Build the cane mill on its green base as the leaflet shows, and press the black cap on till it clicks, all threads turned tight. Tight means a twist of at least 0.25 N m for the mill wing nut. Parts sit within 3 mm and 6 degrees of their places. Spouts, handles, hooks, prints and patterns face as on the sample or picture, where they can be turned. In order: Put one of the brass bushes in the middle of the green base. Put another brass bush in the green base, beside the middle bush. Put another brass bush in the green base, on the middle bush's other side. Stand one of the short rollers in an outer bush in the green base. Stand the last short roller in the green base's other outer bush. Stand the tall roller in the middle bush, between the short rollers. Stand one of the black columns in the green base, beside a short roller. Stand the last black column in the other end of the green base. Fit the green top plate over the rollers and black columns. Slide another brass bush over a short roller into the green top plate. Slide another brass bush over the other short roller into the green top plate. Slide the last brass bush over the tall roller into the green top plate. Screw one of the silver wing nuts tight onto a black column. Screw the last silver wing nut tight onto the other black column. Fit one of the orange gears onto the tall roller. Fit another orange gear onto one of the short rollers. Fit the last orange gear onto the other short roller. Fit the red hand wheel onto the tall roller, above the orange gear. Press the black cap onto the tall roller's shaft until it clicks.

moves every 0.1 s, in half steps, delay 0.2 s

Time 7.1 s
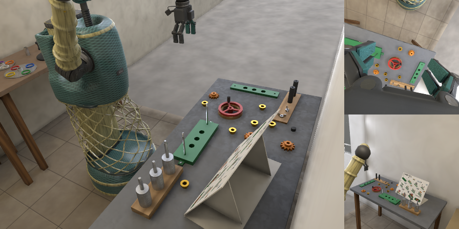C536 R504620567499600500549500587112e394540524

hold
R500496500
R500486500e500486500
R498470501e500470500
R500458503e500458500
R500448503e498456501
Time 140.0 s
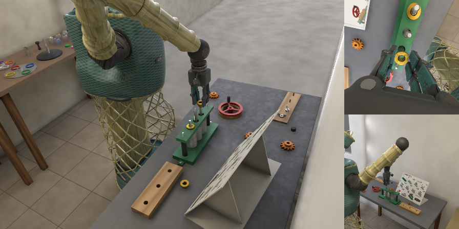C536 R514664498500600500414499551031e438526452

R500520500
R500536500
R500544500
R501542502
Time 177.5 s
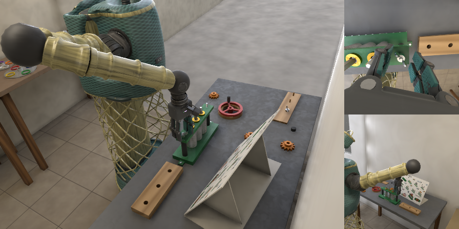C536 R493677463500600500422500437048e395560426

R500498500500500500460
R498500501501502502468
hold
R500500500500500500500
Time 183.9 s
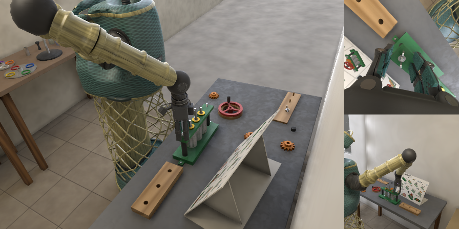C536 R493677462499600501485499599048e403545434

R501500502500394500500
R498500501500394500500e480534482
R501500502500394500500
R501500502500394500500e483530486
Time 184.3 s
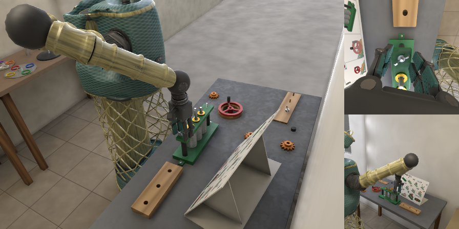C536 R493677462499600500419499559048e399552430

R501500502500392500500
R498500501501392502500e484528487
R500498500501394502500
R501500502500408500500
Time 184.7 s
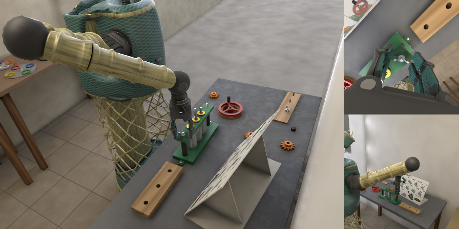C536 R493677462499600500402499482048e396558427

R500500503502446499500e492514494
hold
hold
R503500500500500500460
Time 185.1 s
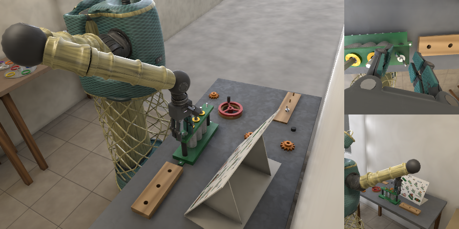C536 R493677463499600501424500435048e394561426

R503500500500500500460
R501498502500500500460
R498498501498502501490
R498498501498502501491
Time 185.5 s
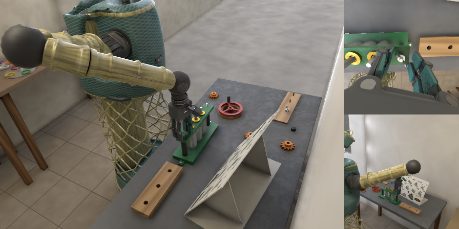C536 R493677463500600501424500434027e395561426

R500498500500500500493
R500500500500500500483
hold
R500500500500512500500
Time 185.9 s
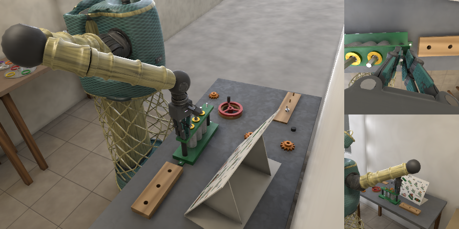C536 R493677463499600501424500435013e395560426

R500500500500552500500e501492504
R500500500498588501500e508484506
R500498500498604501500
R500498500498606501500e512474511
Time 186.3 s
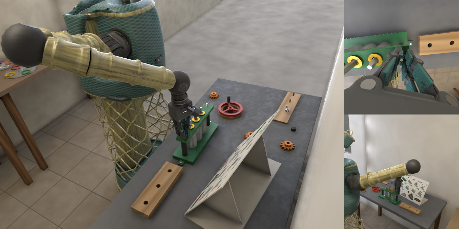C536 R493677463500600501410500456012e396559427

R500498500498606501500
R499498498498604501500e514470514
R499498498498604501500
R500498500498606501500e518468516
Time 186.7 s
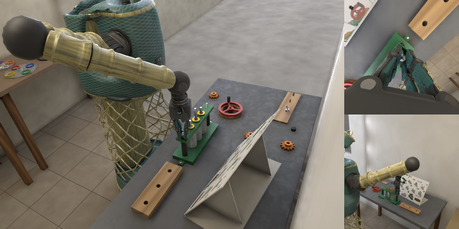C536 R493677463500600501405499532012e398553429

R500498500498606501500
R500498500498604501500e521464519
R499498498498604501500
R499498498498606501500e525462524
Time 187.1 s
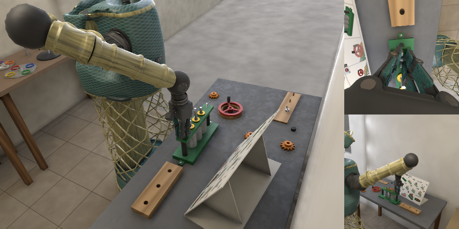C536 R493677463500600501455499589012e402547433

R499498498498606501500
R499498498498606501500e530458530
R499498498498604501500
R499498498498604501500e536452535
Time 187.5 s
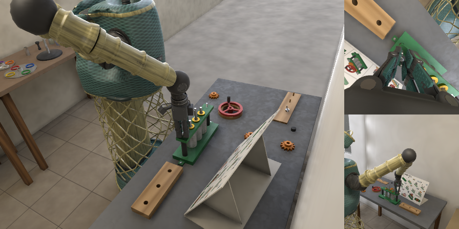C536 R493677463500600501531499595012e407539438

R499496498500606500500
R499496498500606500500e544450544
R499496498500604503500
R500496500500604503500e553450555
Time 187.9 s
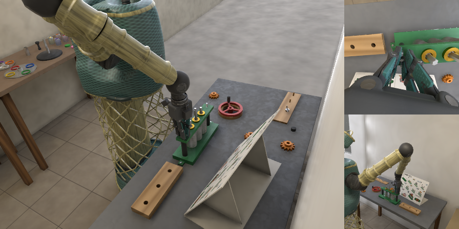C536 R493677463500600501589499545012e415529446

R500496500498606501500e555452558
R499496498498606501500
R499496498500604503500e566454568
R500496500500604503500e565460566
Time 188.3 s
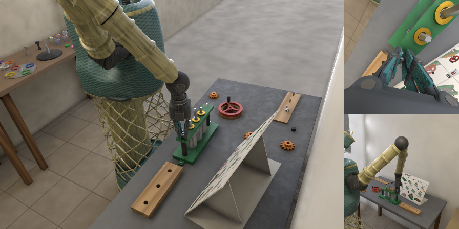C536 R493677463500600501595500469012e427518458

R500496500498606501500
R500496500498606501500e563468564
R500494500498604501500
R502494499498592501500
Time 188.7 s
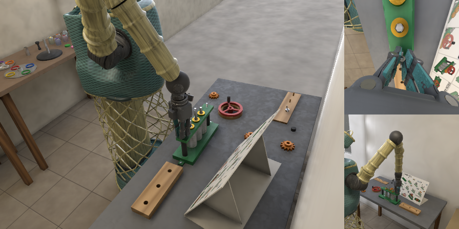C536 R493677463500600501537501407012e441511471

R502494499498552501500
R502494499498516501500
hold
hold
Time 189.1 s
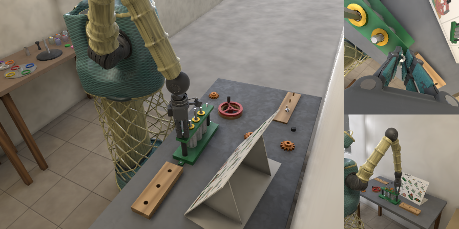C536 R493677463500600501495501400012e448509478

R502494499498500501536
hold
hold
R498498501500498500500
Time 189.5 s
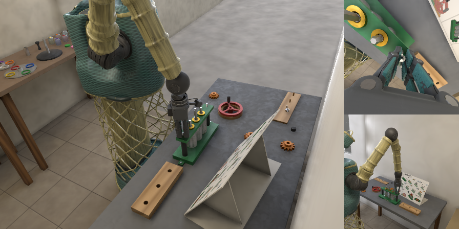C536 R493677463500600501494501400016e448508479

hold
hold
R501500502500486500500e492504491
R501500502500446500500e472510469
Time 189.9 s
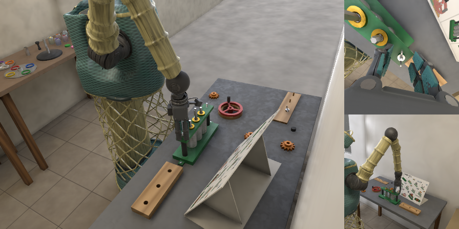C536 R493677462500600501494501400048e448508479

R500500500500410500500e451518450
R499500498500394500500e440524440
R500500500500392500500e435530434
R501500502500392500500e434536432
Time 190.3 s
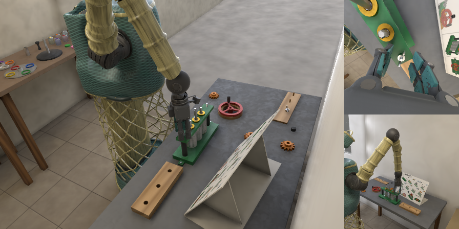C536 R493677463500600501540501408048e439512469

R500500503500392500500e433542434
R498500501500392500500e434548435
R500500500500394500500e438550437
R500500500500394500500e442552442
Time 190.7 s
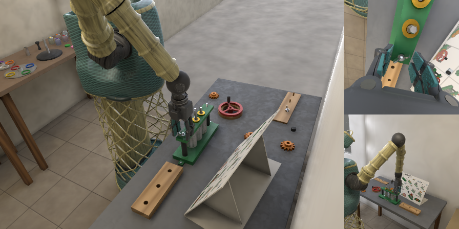C536 R493677463500600501594501466048e424520455

R500500500500392500500e447552448
R498500501500392500500e453552453
R501500502500406500500e464544462
R501500502500446500500
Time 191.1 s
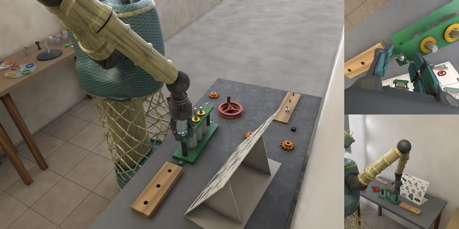C536 R493677462500600501585500553048e412532444

hold
hold
R500500503500500500460
R500500500500500500460
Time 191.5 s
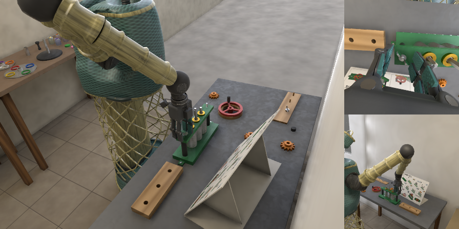C536 R493677462500600501570500572048e410535441

R500500500500500500460
R498500501498500501490
R500498500498500501493
R500500500500502500483
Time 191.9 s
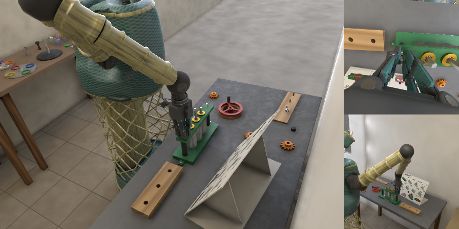C536 R493677463500600501569499572013e410534441

hold
R497504500500500500500
R497504500500512500500
R497504500500554500500e518482516
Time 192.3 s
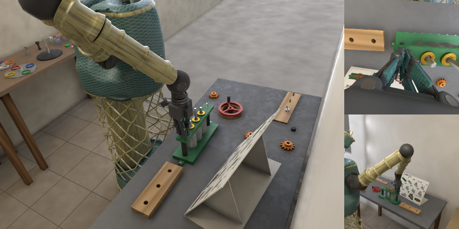C536 R493676463500600501570500572003e410534441

R498504501500590500500
R498504501498606501500e550452545
R500504500500610503500
R500502500500610500500e560448557
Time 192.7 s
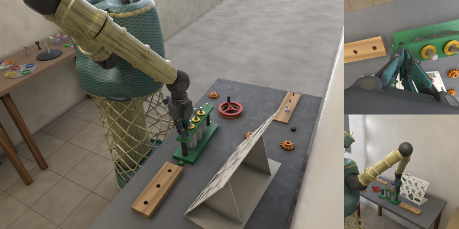C536 R493676463500600501594499535003e416528447

R500502500500610500500e565450560
R500502500500610500500e568454563
R500502500500598500500
R500502500498560501500
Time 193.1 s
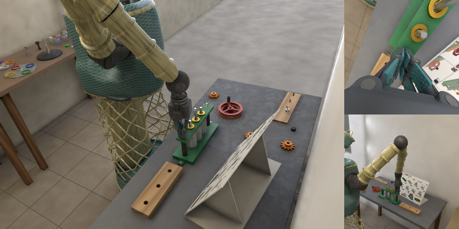C536 R493677463500600501590501457003e428517459

hold
hold
R502502499500508500526
hold
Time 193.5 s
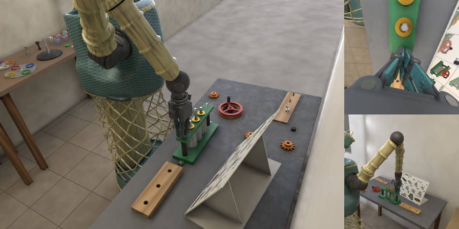C536 R493677463500600501571501430003e433514464

hold
hold
hold
hold
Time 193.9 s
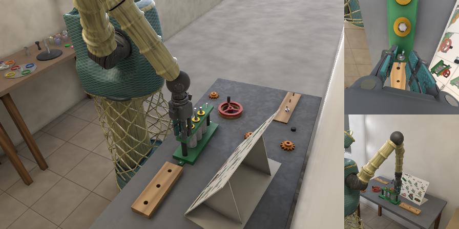C536 R493677462499600501569501428032e434514464

hold
R500474503e467494501
R505448503500498500500e443486506
R525430508500496500500e448486509
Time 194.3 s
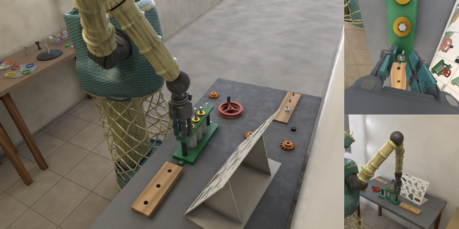C536 R493675462499600501569501427032e431514465

R553428514500494500500e472490510
R581444519500490500500e512498505
R598466525500486500500e550506501
R606484532500484500500e574514499
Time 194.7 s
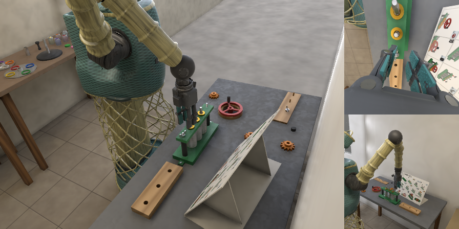C536 R503661465500600501572501431032e426511467

R609494535500486500500e581518498
R607500536500486500500e587522501
R606506537502484499500e588524503
R608512540502484499500e590528506
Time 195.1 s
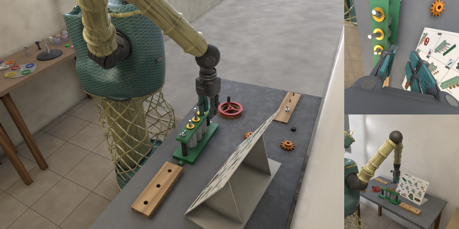C536 R526659472499600500579501439032e443514467

R605516543500484497500e590530509
R604518544500484497500e588534513
R602520545500486497500e588536516
R600522550499486498500e588538518
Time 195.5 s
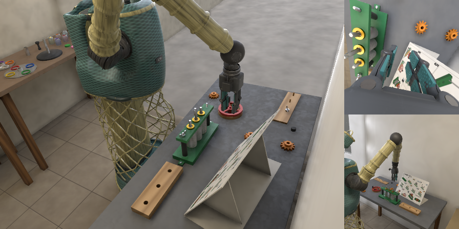C536 R548661480499600501586501449032e462521469

R599524551499484498500
R597528552502484499500
R597530555502486499500e583548525
R594532555500486497500e581550526
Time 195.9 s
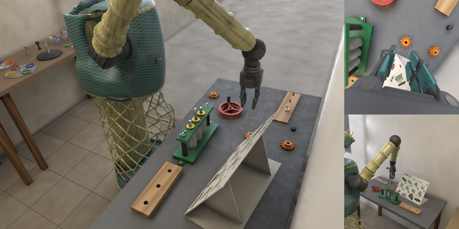C536 R570666491499600500591501459032e481529474

R591532557499484498500e578550532
R591534560499484498500e578552535
R589536561500486497500e575556537
R586538561500486497500e571558540
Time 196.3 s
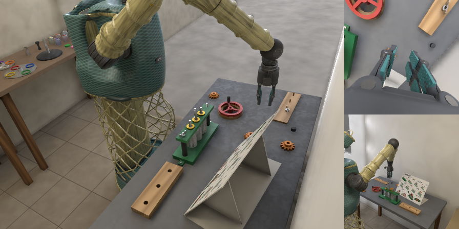C536 R590673503499600500595501469032e498540481

R585540562499486498500e571562542
R583542564499486498500e570566544
R582546565500486497500
R576552564500486497500
